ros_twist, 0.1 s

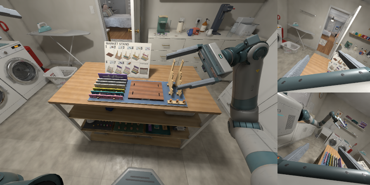R 462 -107 1191, -15 96 -23, 89 23 40, 128. L 539 550 1312, 96 10 -27, 22 -85 47, 128. Base. Head 4 45. Camera 135 7 1392, 70 5 -71, 7 -100 0

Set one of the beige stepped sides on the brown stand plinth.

right_twist: {linear: {x: 0.000, y: 0.000, z: 0.000}, angular: {x: 0.00, y: 0.00, z: 0.00}}
right_gripper: {position: 0.128}
left_twist: {linear: {x: 0.078, y: -0.139, z: -0.128}, angular: {x: -0.76, y: 0.37, z: -0.11}}
left_gripper: {position: 0.128}
cmd_vel: {linear: {x: 0.000, y: 0.000}, angular: {z: 0.00}}
head: {pan: 0.00, tilt: 0.00}
